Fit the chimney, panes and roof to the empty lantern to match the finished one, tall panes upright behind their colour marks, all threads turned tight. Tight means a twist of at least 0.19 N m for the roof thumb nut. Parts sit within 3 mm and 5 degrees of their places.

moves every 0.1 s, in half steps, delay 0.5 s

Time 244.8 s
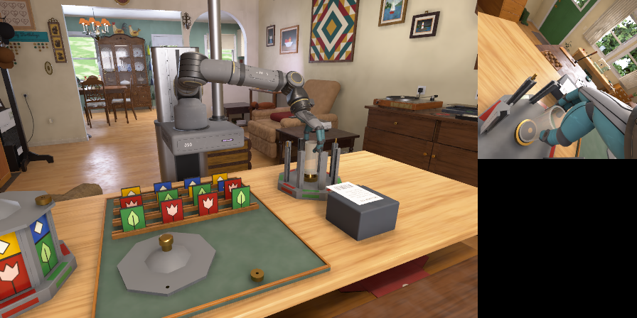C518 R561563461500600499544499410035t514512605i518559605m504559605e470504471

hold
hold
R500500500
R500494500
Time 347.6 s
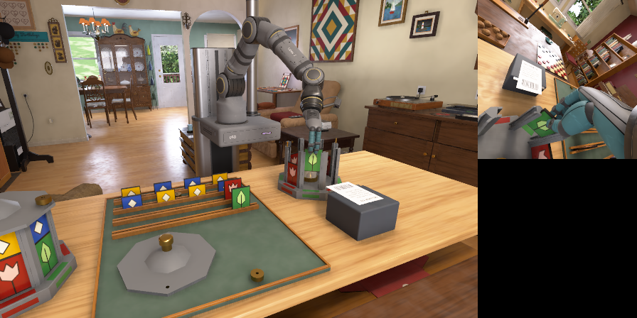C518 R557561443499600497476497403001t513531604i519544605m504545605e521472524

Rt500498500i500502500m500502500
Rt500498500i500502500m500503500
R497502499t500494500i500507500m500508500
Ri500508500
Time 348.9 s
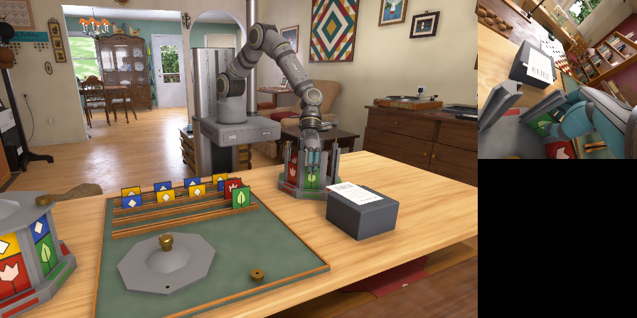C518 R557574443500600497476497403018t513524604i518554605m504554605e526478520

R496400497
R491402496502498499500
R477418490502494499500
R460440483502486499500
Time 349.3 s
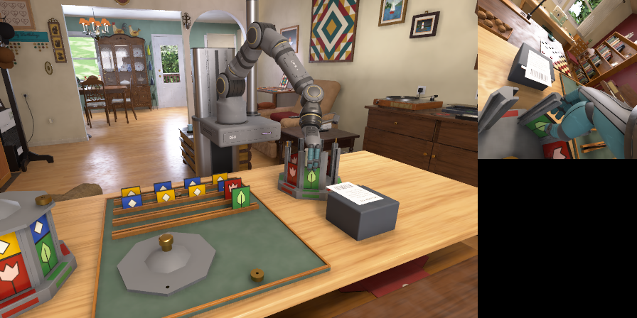C518 R557571443500600497476497403018t513524604i518555605m504555605e524476521

R436466472500478500500
R414490463500472500500
R393514454501466502500
R379532448503460501500
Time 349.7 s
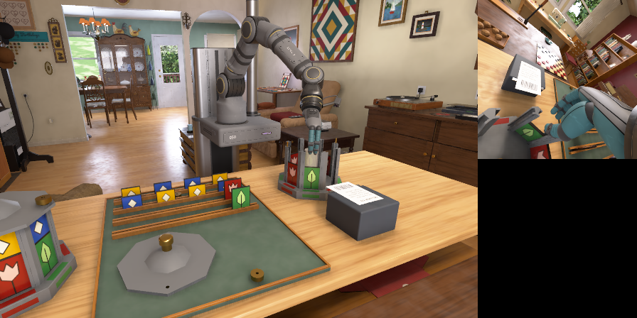C518 R556557442500600497476497403018t512524604i518555605m504555605e519471524

R371544445503456501500
R367552442503456501500
R367552442500456500500
R372552444500458500500
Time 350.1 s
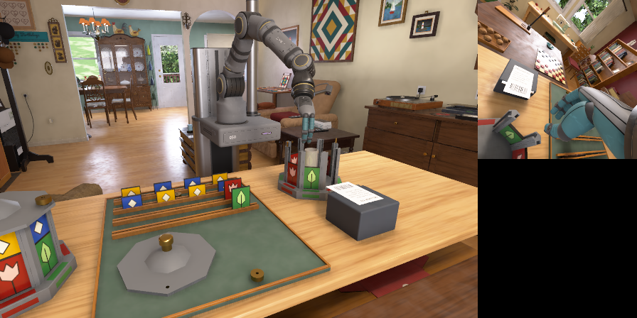C518 R549550439500600498485498401018t512524604i518555605m504555605e513467526

R381548448500460500500
R394542455500466500500
R415538465499472498500
R440540475499480498500
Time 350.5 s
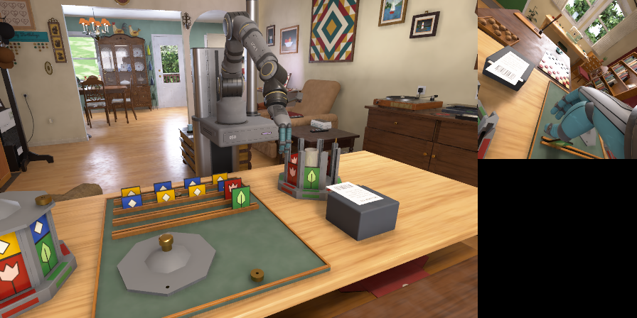C518 R530555431500600500507500400018t512524604i518555605m504555605e502469520

R462540483
R482538491500494500500
R492530497
hold
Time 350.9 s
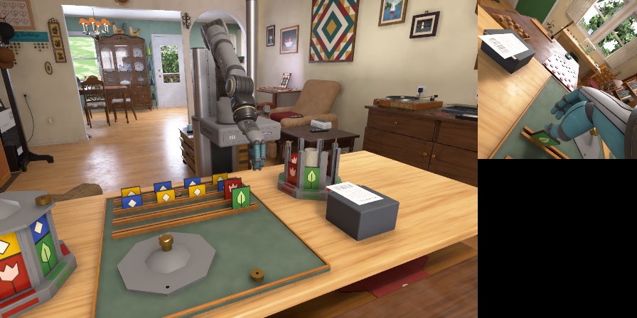C518 R512563423499600500528500404018t512524604i518555605m504555605e482477512

hold
hold
hold
hold
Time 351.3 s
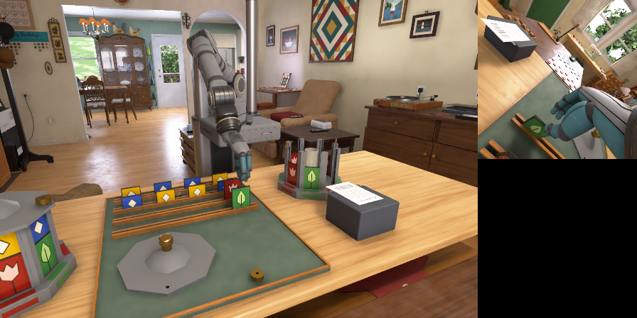C518 R505569419500600500536500407018t512524604i518555605m504555605e473485509

R500506500
R500512500t500502500i500497500m500497500
R500524500t500505500i500495500m500495500
R502532499
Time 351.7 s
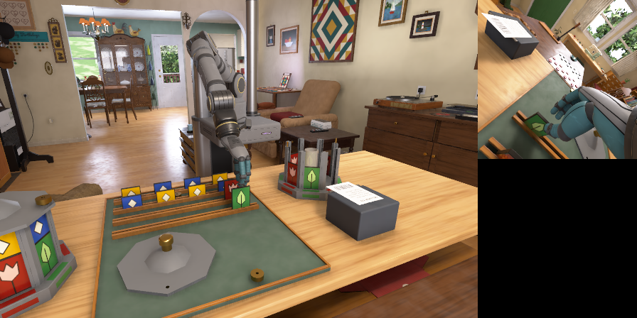C518 R504572419500600500537500407018t512524604i518555605m504555605e473486508

R500532500t500504500i500495500m500495500
R500528500t500504500i500495500m500495500
Rt500504500i500495500m500495500
Rt500504500i500494500m500495500
Rt500501500i500496500m500499500
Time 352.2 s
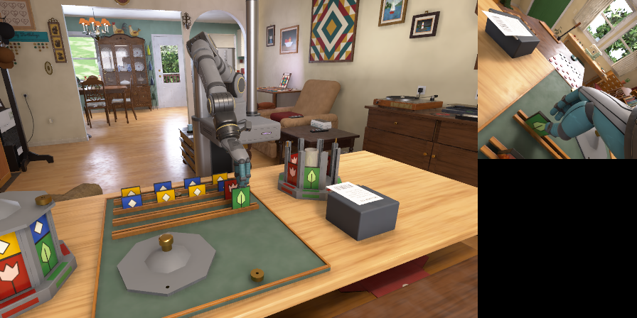C518 R504574419500600500537500407012t513527604i518551605m504551605e473487508

Rt501505498i500497498m500499499
R500502500t501510496i499495497m500498498
Rt502513495i499494496m500497498
Rt501511496
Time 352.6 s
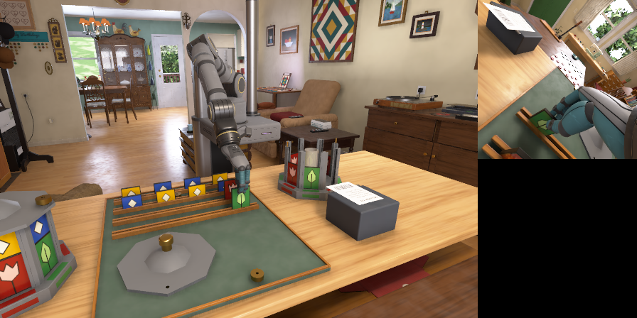C518 R504578419500600500537500407003t513530605i518546606m504546606e474489506

Ri500492497m500496498
R500498500
R500492500e490500503
R500480500e490494507
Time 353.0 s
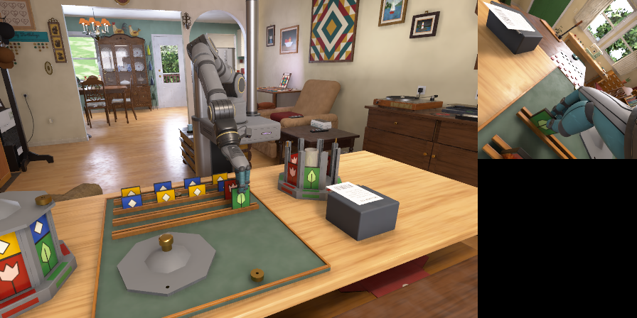C518 R504578419500600500537500407001t513532604i517545605m504545605e474489506

R500460500
R500440500
R505414502500498500500
R513394507500494500500
R531384516500488500500
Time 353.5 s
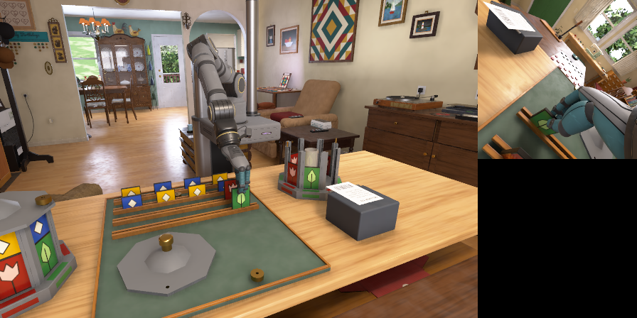C518 R504578419500600500537500407001t513532604i518545605m503545605e473489506

R552384527499480498500
R579396540499470498500
R601410552499462498500
R616420560499456498500
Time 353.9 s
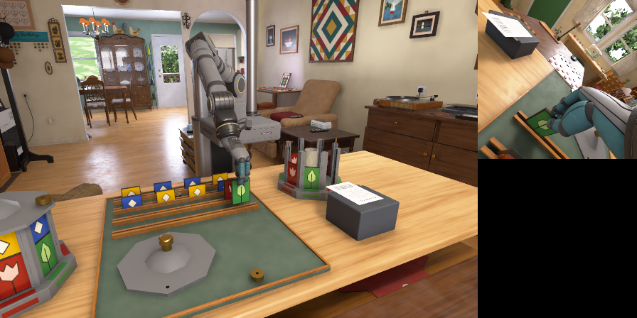C518 R505571419500600500537500407001t513532604i518545605m503545605e472486509

R622430563499452498500
R628436565499450498500
R631446567499450498500e512496496
R634456568501450497500
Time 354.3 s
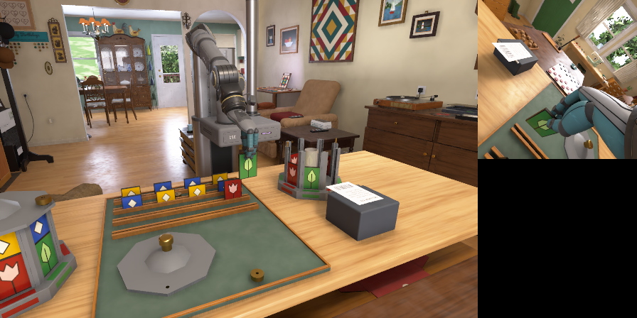C518 R511553423500600499544499410001t513532604i518545605m503545605e472479514

R637468569501448497500
R638478571499448498500
R639486570499446498500
R634494568499448498500
